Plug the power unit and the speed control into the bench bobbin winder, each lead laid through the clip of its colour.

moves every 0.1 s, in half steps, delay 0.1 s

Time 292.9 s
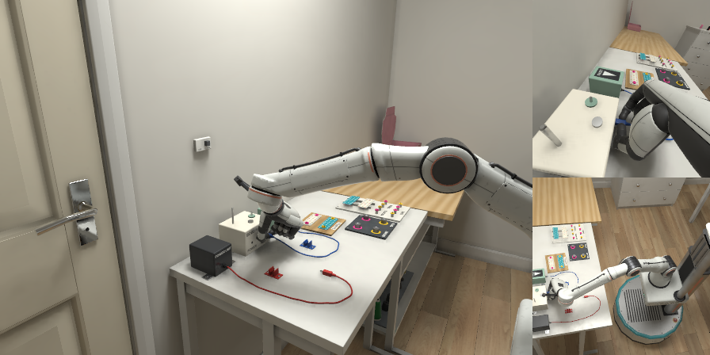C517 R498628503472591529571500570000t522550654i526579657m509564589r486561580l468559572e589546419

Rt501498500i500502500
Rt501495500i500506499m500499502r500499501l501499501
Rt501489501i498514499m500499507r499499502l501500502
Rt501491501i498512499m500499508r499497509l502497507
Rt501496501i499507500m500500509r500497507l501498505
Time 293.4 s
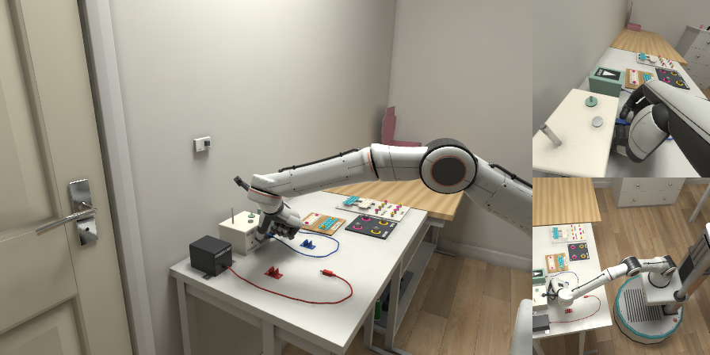C517 R498628502472591529572500570014t523541654i525591656m509563594r486560581l468559574e589546419

Ri500501500m499500508r500496506l501498507
Ri500499500m499499507r500498504l501499506
R503496500r500500503
R506488500r500500503
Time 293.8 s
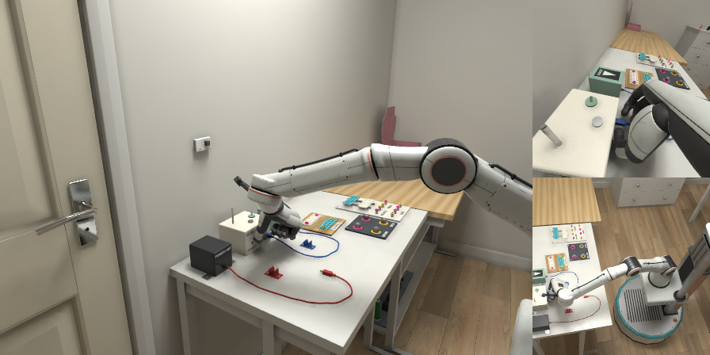C517 R498628502472591529572500570017t524540655i525594656m509562603r486556589l469556581e589546419

R510476499r500501502l501500501
R517462489m500500501r500501502
R525456477500498500500r500501502l500500501
R541466459499494501500
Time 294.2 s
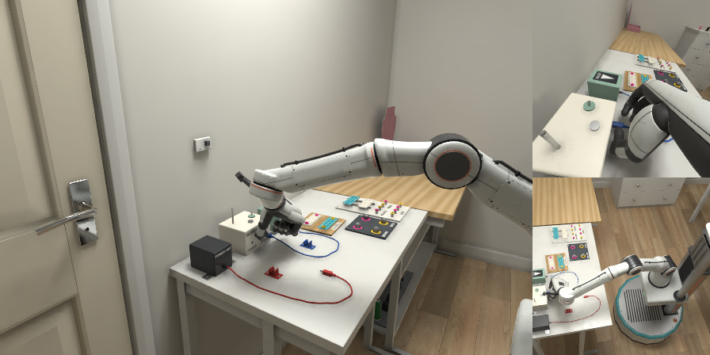C517 R500624501472591529572500570016t524540655i524594656m508562605r486557592l470555584e591542418

R555478442500492503500
R568488429501492501500
R571494424501490501500
R571500424500490500500
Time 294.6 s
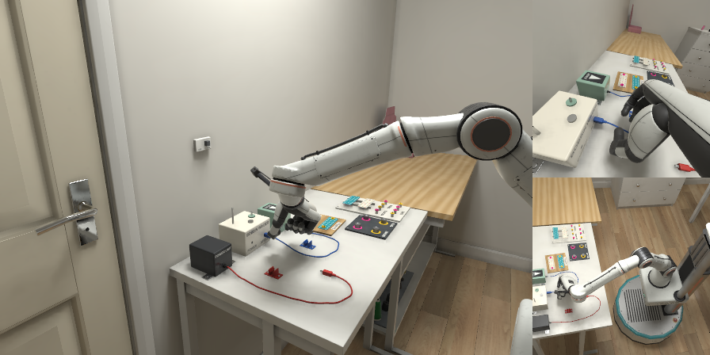C517 R512619487468590528567501575016t524540655i524594656m508561605r486557594l469555585e607521408

R571504424500490500500
R572506422500492500500
R572508422500492500500
R565512429500492500500
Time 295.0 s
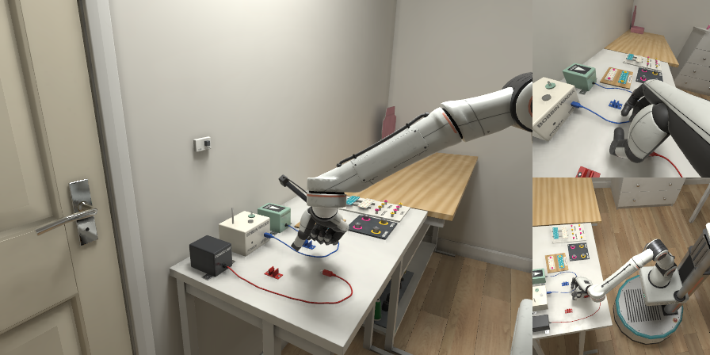C517 R527619470464589527561501579016t524540655i524594656m508561605r486557594l469555585e622510399

R559520435500492500500
R544530453499494499500
R527540473499496499500
R511538489
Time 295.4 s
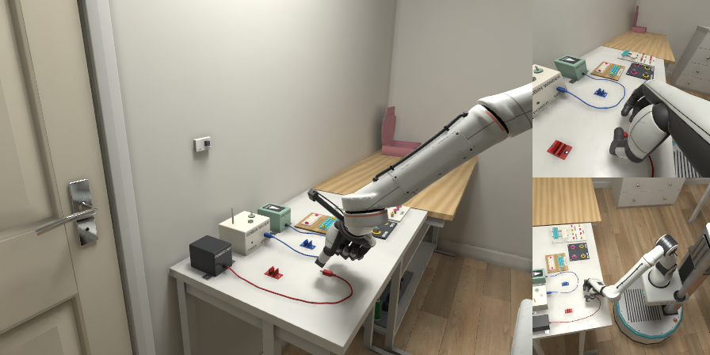C517 R537623458462589526556501583016t524540655i524594656m508561605r486557594l469555585e628507396

R503528497
R503514500
R503504500
hold
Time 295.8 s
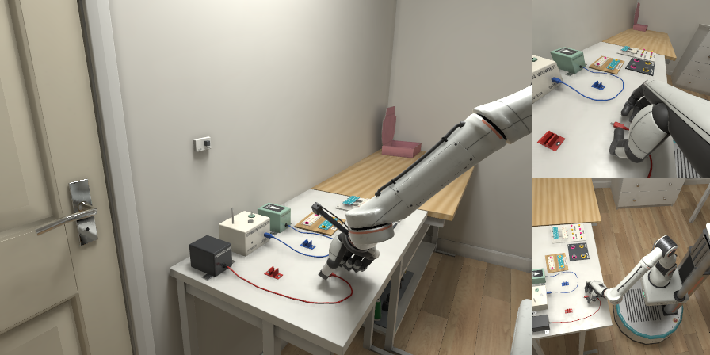C517 R539630457462589525556500583016t524540655i524594656m508561605r486557594l469555585e626508396

hold
hold
R501502501
R501506501
R501508501
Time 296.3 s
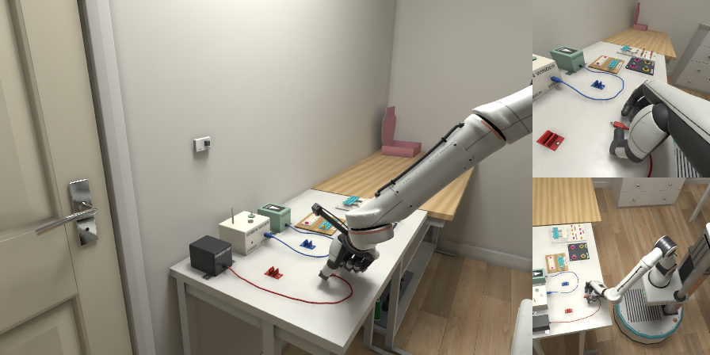C517 R539631457462589525556501583016t524540655i524594656m508561605r486557594l469555585e626508396

R503506500
R503506500
R503506500
R503508500
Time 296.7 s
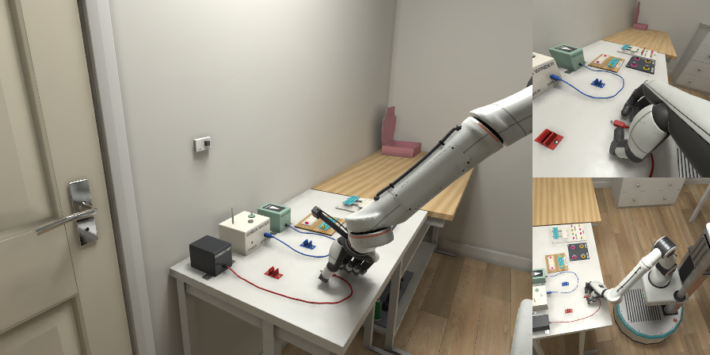C517 R539633457462589525556501583016t524540655i524594656m508561605r486557594l469555585e624509396

R503508500
R501506499
R501506499
R503506500
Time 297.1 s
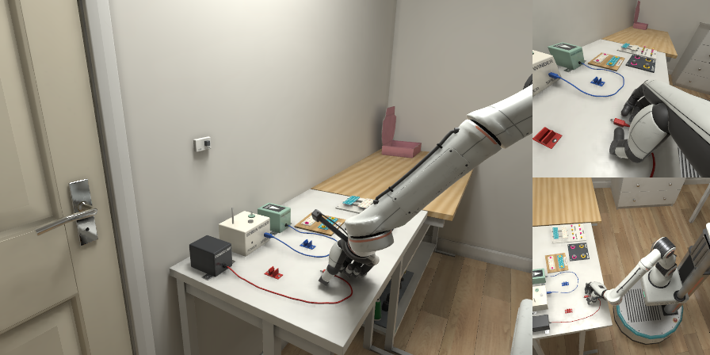C517 R539635457462589525556501583016t524540655i524594656m508561605r486557594l469555585e623509396

R503504500
R501498501
hold
hold
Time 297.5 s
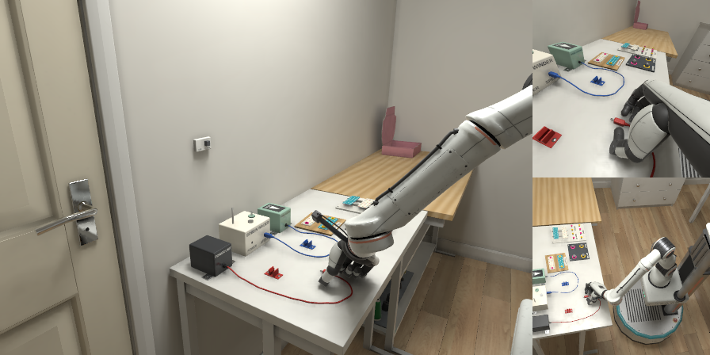C517 R539635457462589525556501583016t524540655i524594656m508561605r486557594l469555585e623509396

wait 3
Rt500504500i500496500
Rt500505500i500495500
hold
Ri500495500
Rt500501500i500495500
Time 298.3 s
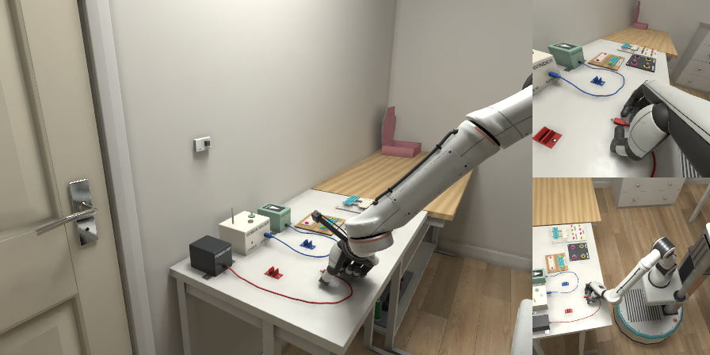C517 R539635457462589525556501583010t524544655i525590656m509561605r486557594l469555585e623509396

Rt500501500i500495500
Rt500503500i501495500
Rt500504500i501495500
Ri501495500
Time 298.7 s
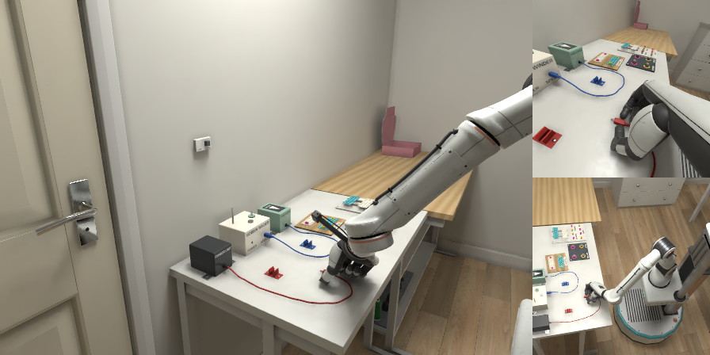C517 R539635457462589525556501583006t524546655i525585657m509561605r486557594l469555585e623509396

Rt500504500i500495500
Rt500504500i500495500
Rt500500499i500498499
Rt501505496i501493495m500500497r500500497l501500497
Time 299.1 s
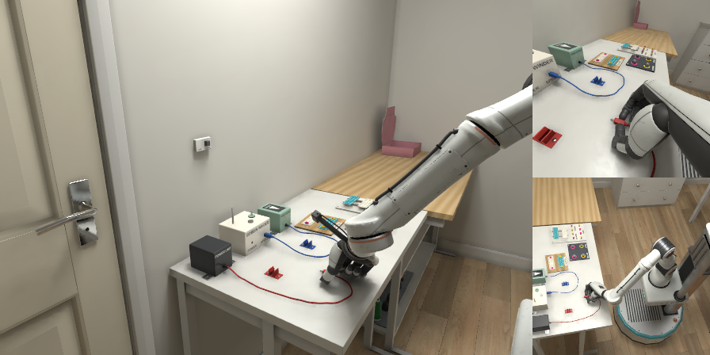C517 R539635457462589525556501583000t524550655i526581658m509561605r486557594l469555585e623509396

Rt501511494i502488493m500500495r500500496l501501496
R503496500i502489494r500500496
R503486500t501506498i501494497m500500495r500500496l501501496
R501474501t501504498i501495497m500500496r500500496
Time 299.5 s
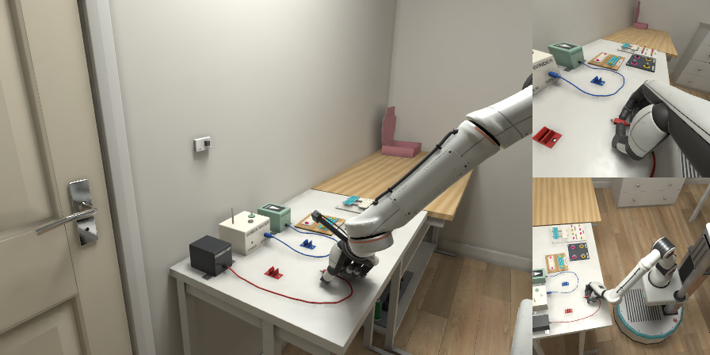C517 R539634457462589525556501583000t524550654i526579656m509561601r486557590l470556581e624509396

R497460503m500500496r500501496l501501497
R486454508500502500500m500500496r500501496l500501497
R465462521501504499500m500500496r500501496l500501497
R445474535501504499500m500500496r499501496l500501497
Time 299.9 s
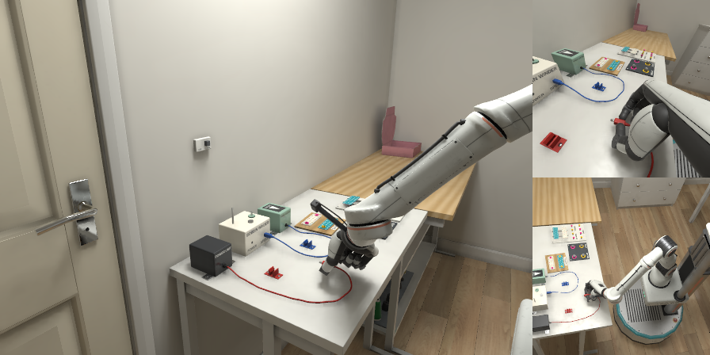C517 R537627458462589525556501583000t524550654i526579656m509562596r486558585l470558577e626508396

R431488544500504500500t501506498m500501496r499501497l500501497
R425496544500504500500t501508497i501493496r499501497l500501497
R424500545501506501500t501509497i501492496m500502498r500502498l500501498
R425502547501506501500t501511496i502490495m500502498
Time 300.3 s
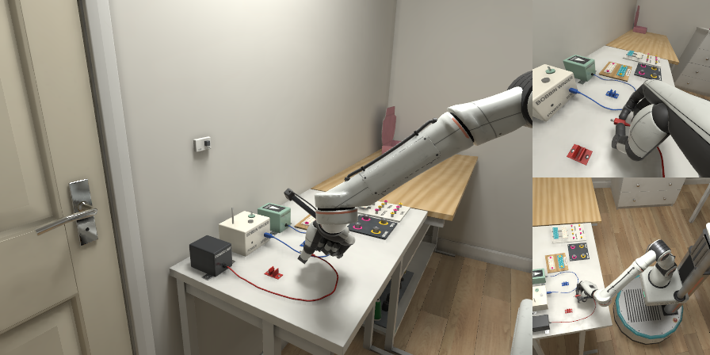C517 R523624466465590526559500581000t524550653i526579656m509562591r486558581l469559573e615514400

R426504545501504501500t501512495i502489494r500502499
R426504545t502513494i503488493
R435504542503502503500
R442504538t502514495i502486493
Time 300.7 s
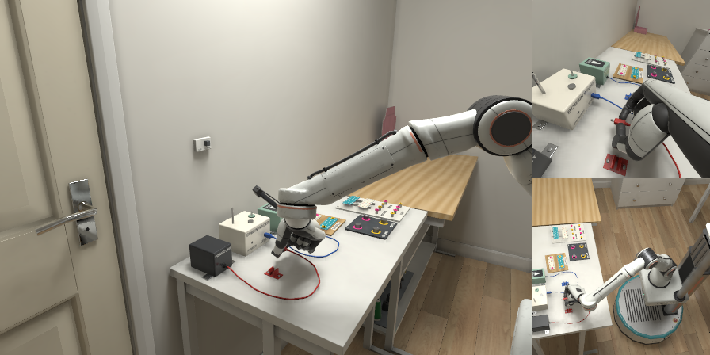C517 R506626476466590527562499579000t524551654i526579656m509564589r486560580l469560572e601525405

R453506533i501486493
R465506527500500503500
R476504518
R486500511
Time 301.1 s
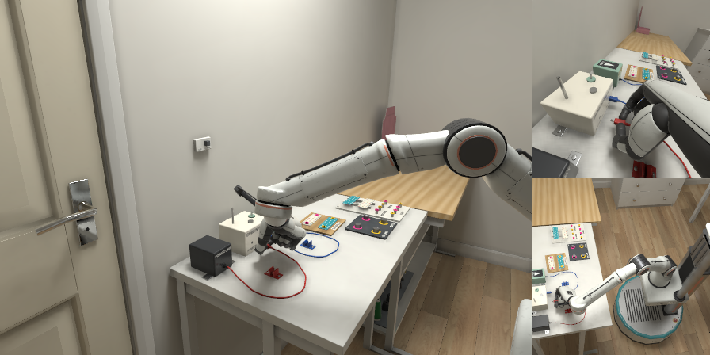C517 R495627484466590528563499578000t524551654i526579657m509564589r486561579l469560572e593536409

R494498506t503513494
R501498501501500501500t502509496i502490494r499501499
Rt502505498i502493496
hold
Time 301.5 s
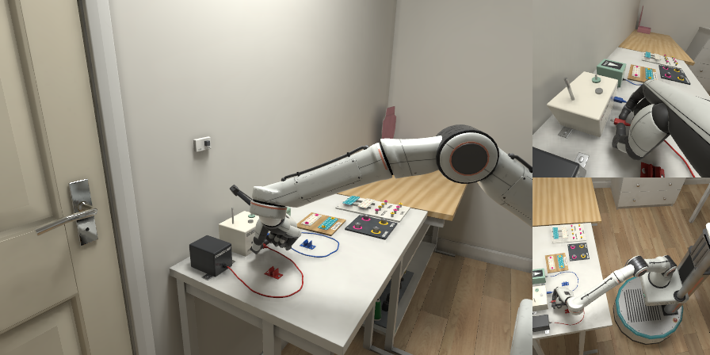C517 R493628486466590528563499578000t524551654i526579657m509564589r486561579l469560572e591538410

hold
R499498501500502500500
R496498504500504500500
R494500506499504501500
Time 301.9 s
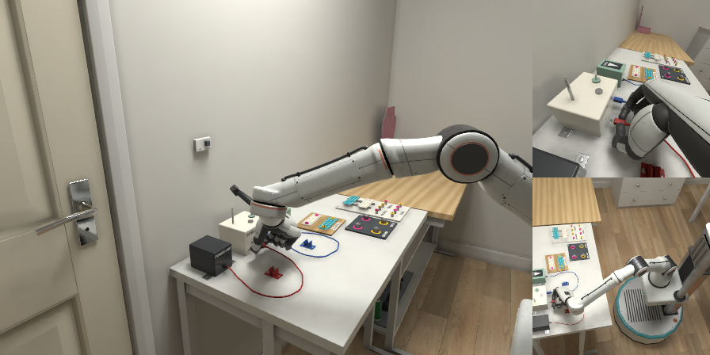C517 R492628486466589529563499577000t524550654i527579657m509564589r485561579l469560572e591538410

R494498506500504503500
R496498504501504501500
R496498504500502500500
R496498504
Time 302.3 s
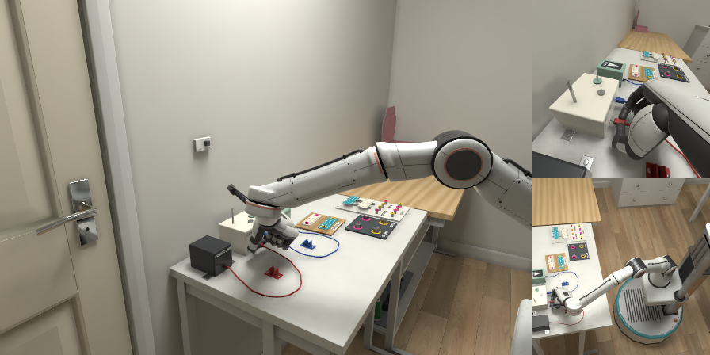C517 R491628487466589530566500575000t524550654i527579657m509564589r485561579l469560572e588542411

R499498504
R497498503
R496496504t501506498
Rt502508497i501491496
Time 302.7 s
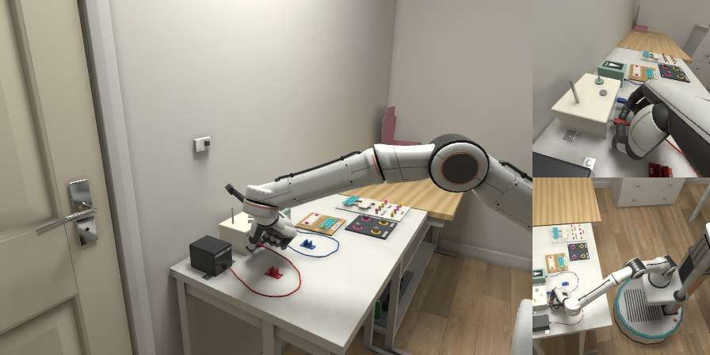C517 R490628487466589530566500575000t524550654i527579657m509564589r485561579l469560572e588543411

Rt502509497i501490495
Rt502511496i501489494
Rt503512495i502487493
Rt503514494i503485492
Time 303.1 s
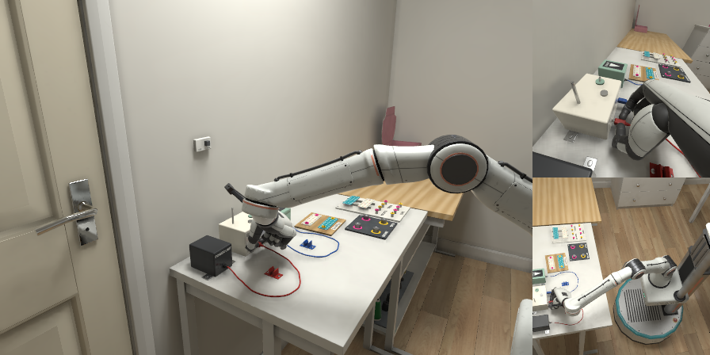C517 R489628488466589530566500575000t524551654i526579657m509564589r485561579l469560572e588543411

R497498503500502500500t504522489i504479486r500500501
R496500504500506500500t504523489i505478486
R492500506500508500500t505523488i505477485r500501500
R492500506500510500500i504476485
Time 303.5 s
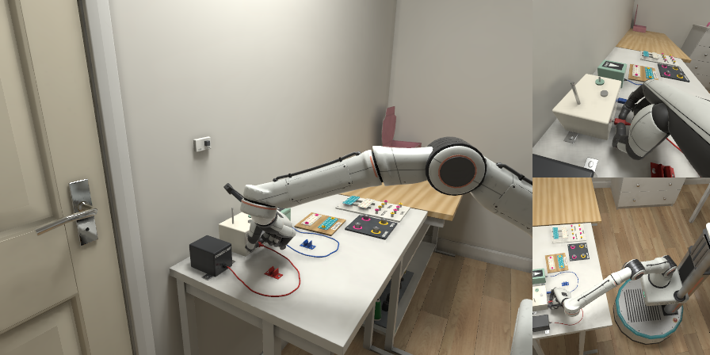C517 R489628488467589531568500573000t523551654i526580657m509564589r486561580l469560572e586546412

R490500507500510500500
R492500508500508500500
R492498508
R493498510
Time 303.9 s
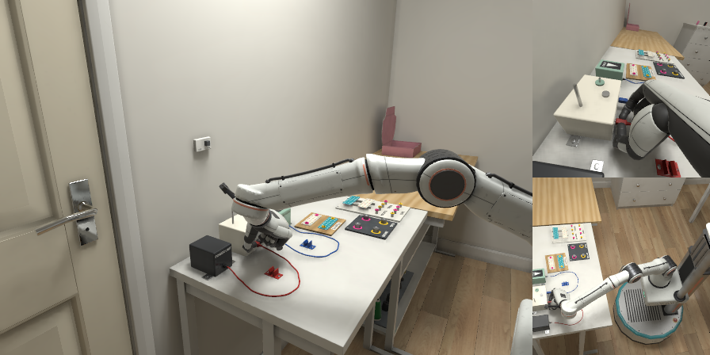C517 R487628489469589533573500568000t523552653i526580657m509564589r486562580l469560572e583552412

R494498508
R494498508
hold
hold
R501498501
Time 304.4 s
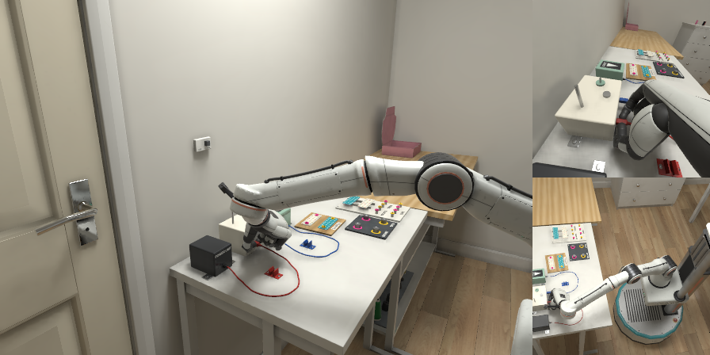C517 R487628489469589533573500568000t522552653i526580657m509564589r486562580l469560572e583553412

R501498501500500500500
hold
Rt505522489
R503498500
hold
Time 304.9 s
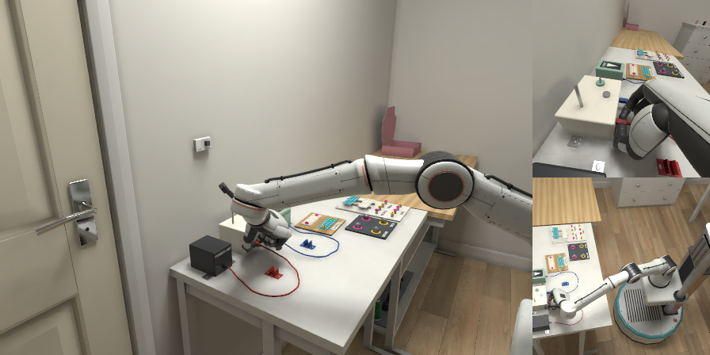C517 R487628489469589533573500568000t522552653i526580657m509564589r486562580l469560572e583552412

R503498500500500500500
hold
Rt504519491i504480488
Rt502508497i502491496
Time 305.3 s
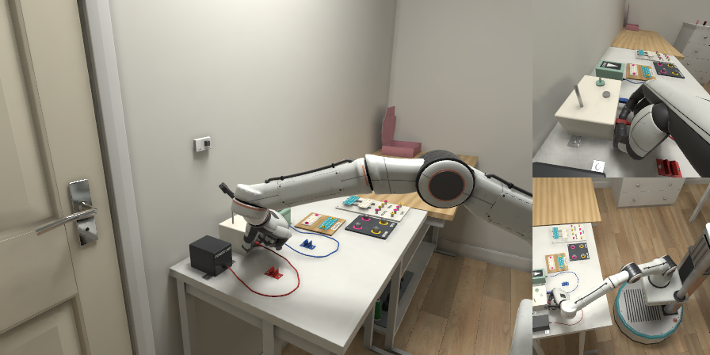C517 R487628489469589533573500568000t522552654i527580657m509564589r486562580l469560572e583551412

Rt500499500i499500500
Ri499501500
Rt500498500i499502500r501500500l499500500
Rt500498500i500502500
Rt500495500i499505500m500500501r500500501l500500501
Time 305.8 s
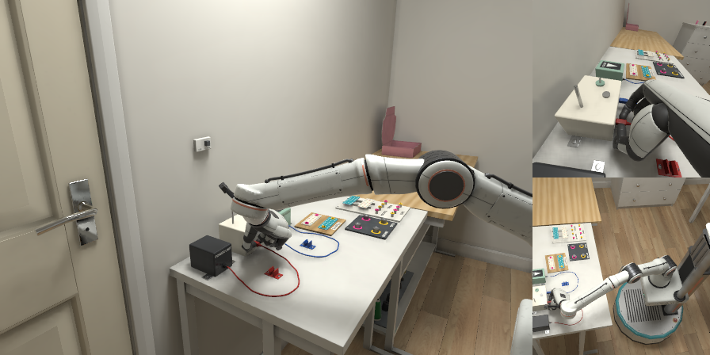C517 R487628489469589533573500568002t522550654i525582657m509564589r486562580l468560572e583551412

Rt501491500i499510499m500499507r499500504l502498505
Rt502494501i499508499m500499508r499497508l502496507
Ri500504499m500500508r500498505l501498505
R503496500t501500501m500500508r500497507l501497505
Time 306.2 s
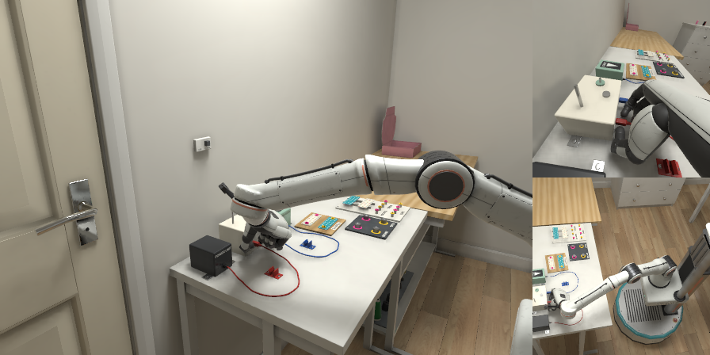C517 R487628489469589533573500568014t523542654i524591657m509563596r486560586l469556578e583552412

R503488500m500499507r500497505l501498504
R506476500m500498506r500498505l501499504
R517464497499496499500m500500502r500500503
R531456494497490494500m500500502r500501502l500501502
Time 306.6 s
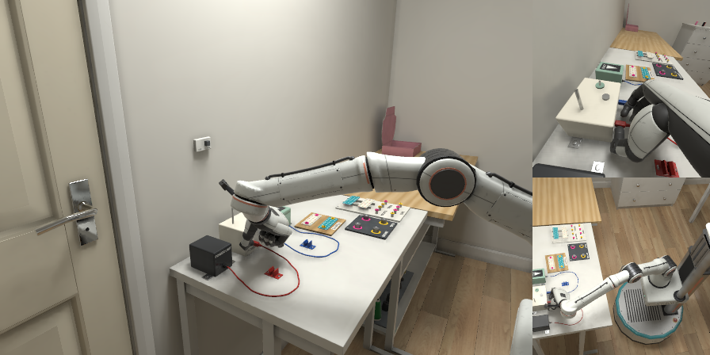C517 R489624488469589532572500569013t524542655i525591656m509562604r486557592l470555583e585548412

R547462493496482490500r500500502
R558478493494476486500
R568490492492472483500
R571496492493470482500
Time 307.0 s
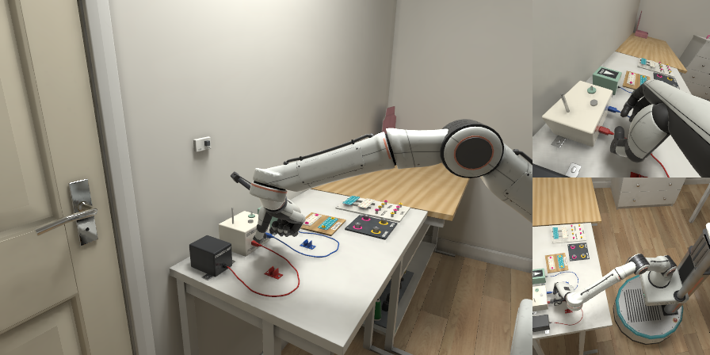C517 R499619487472593525561497579013t524542655i525591656m509562605r486557594l469555584e593536411

R572498493493468482500
R569500493492470483500
R568500494492470483500
R568502494492470480500
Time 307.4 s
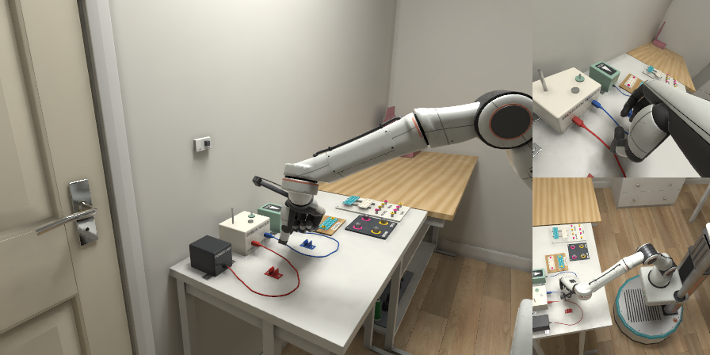C517 R516620484481597512537495593013t524542655i525591656m509562605r486557594l469555584e610519409

R569504493492470480500
R566508493493470482500
R565512492494470483500
R561516493493474484500
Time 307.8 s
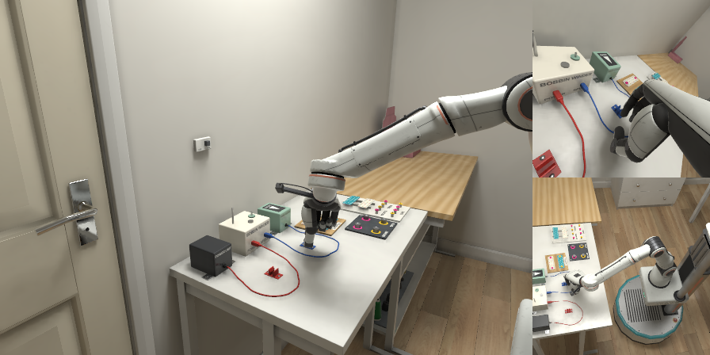C517 R531622482493600504513497599013t524542655i525591656m509562605r486557594l469555584e620512408

R547528496493480487500
R531540497494486492500
R516536499499494496500
R507528499
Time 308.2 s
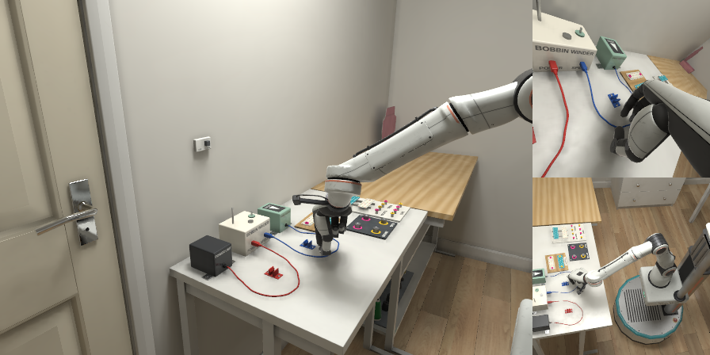C517 R539629481500600499502501600013t524542655i525591656m509562605r486557594l469555584e623511408

R501514499
R501504499
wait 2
R503500500
R504502499
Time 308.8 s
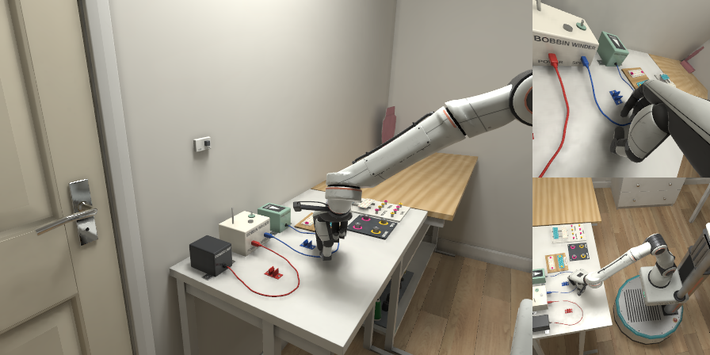C517 R539632481500600500502500600013t524542655i525591656m509562605r486557594l469555584e622512409

R504504499
R504506499
R501508499
R501506499
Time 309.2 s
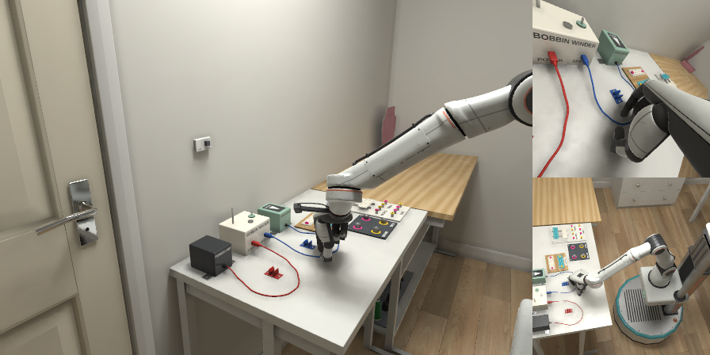C517 R539633481500600500502500600013t524542655i525591656m509562605r486557594l469555584e621512409

R501506499
R503506500
R501504501
R501504501
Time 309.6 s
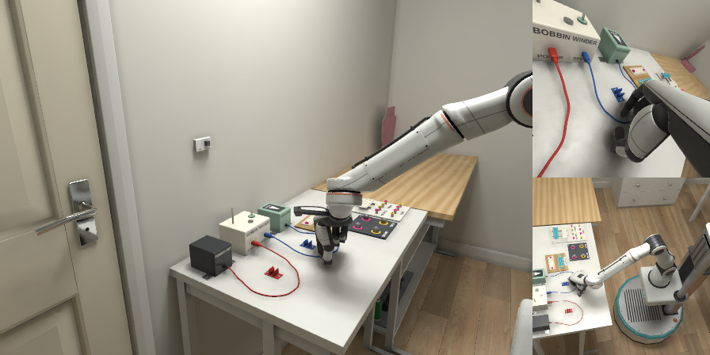C517 R539635480500600500502500600013t524542655i525591656m509562605r486557594l469555584e620513409

R503506500
R503498500i499500501
hold
Ri499500501
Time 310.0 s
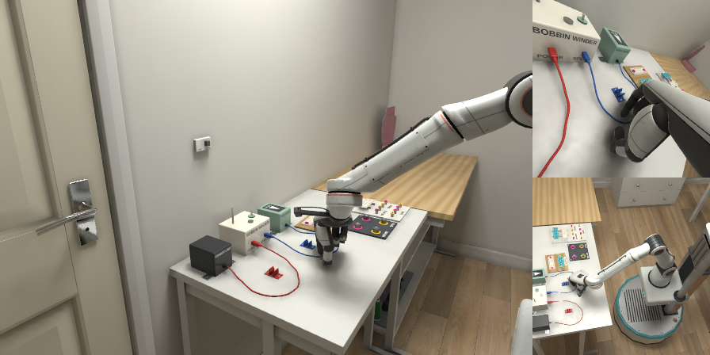C517 R539635481500600500502500600012t524542655i525590656m509562605r486557594l469555584e620513409

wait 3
Rt501502500i500498501
Rt500505500i500495501
hold
Rt500504500i501495500
Ri501495500
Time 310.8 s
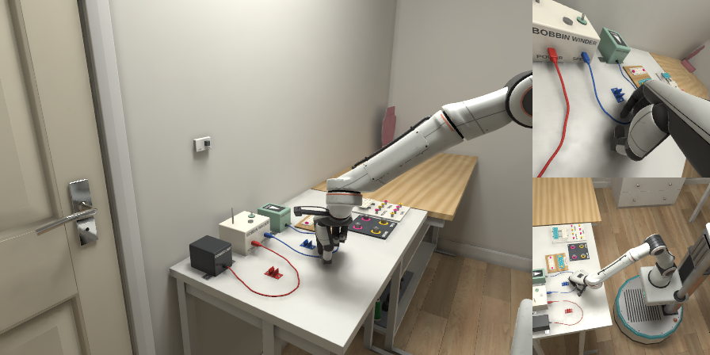C517 R539635481500600500502500600007t524546655i525587657m509562605r486557594l469555584e620513409

Rt500502500i500495500
Rt500503500i500495500
Rt500504499i500495500
Rt500504499i500495500
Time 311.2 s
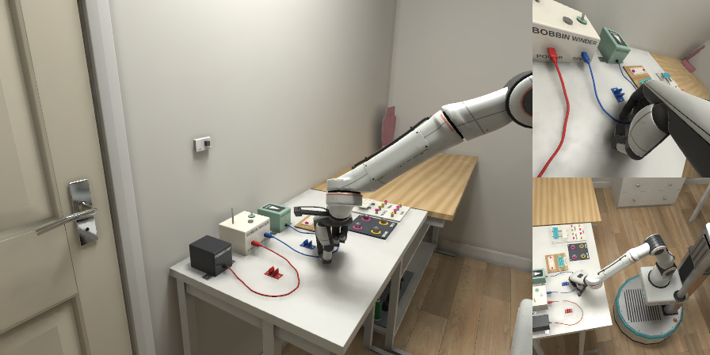C517 R539635481500600500502500600000t524550655i526581656m509562605r486557594l469555584e620513409

Rt500504500i500495501
Rt500504500i500495500
Rt500504500i500497500
Rt500504500i501495499
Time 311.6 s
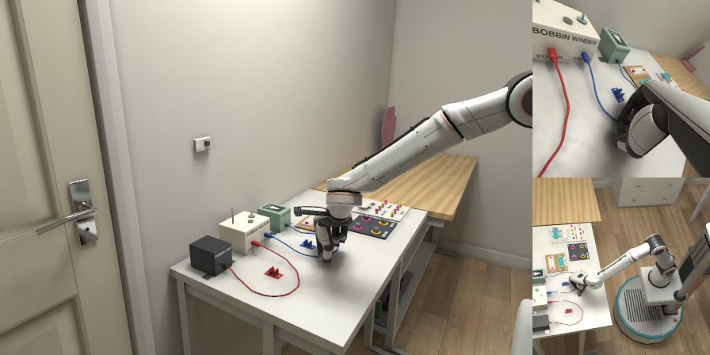C517 R539635481500600500502500600000t524554655i526575657m509562605r486557594l469555584e620513409

Rt500504500
Rt500504500
R501500499t500502499i500498499
R501500499t501505497i501495497m500500497r500501497l501500498
R501492499t501508495i501491495m500499495r500500496l501501496
R501482499t501510495i502490495r500500496
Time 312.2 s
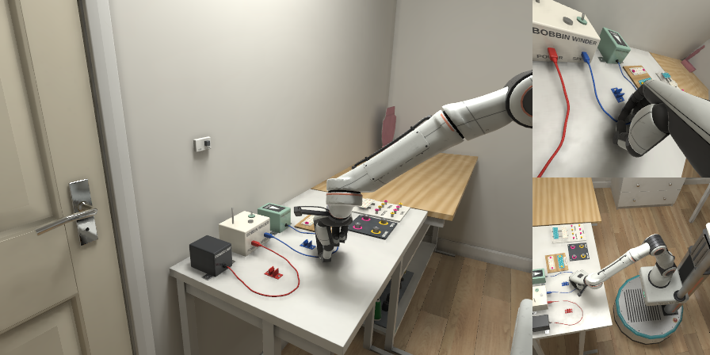C517 R539635480500600500502500600000t524557655i527574657m509562603r486557592l470556582e621513409

R497470503500496500500m500500495r500500496l501501496
R494462506500490500500m500500495r500500496l501501497
R486468511500480500500r500500496l501501497
R477478514500472500500m500500496r500501496l500501497
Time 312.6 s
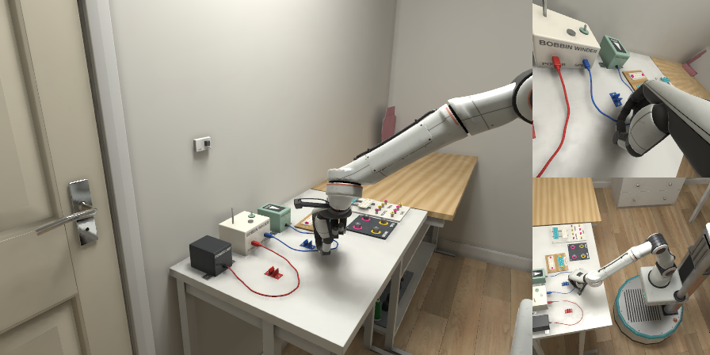C517 R538629481500600500496500600000t525557655i527573657m509562597r486557587l470557578e623511408

R473488518499468501500m500500496r500501496l500501497
R472492520500466503500m500500496r500501496l500501497
R472494520500464503500m500501496r499501496l500501497
R473496518501464501500l500501497
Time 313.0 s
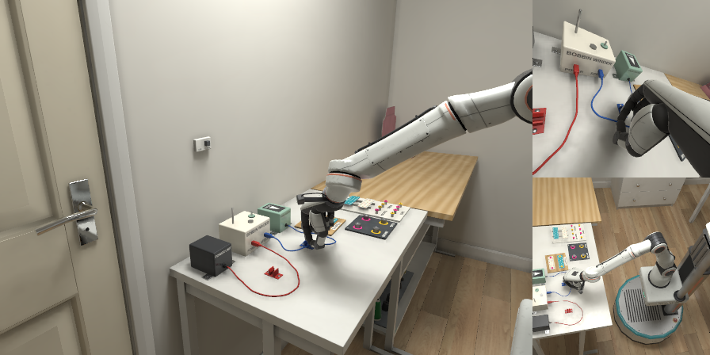C517 R530627486501600499468501595000t525557655i527573657m509562592r486558582l470558574e624512411

R476498521501466501500m500502498r499502498
R482498527500466503500m500502498
R493500538500466503500m500501499r500502499
R504500549500472503500r500502499
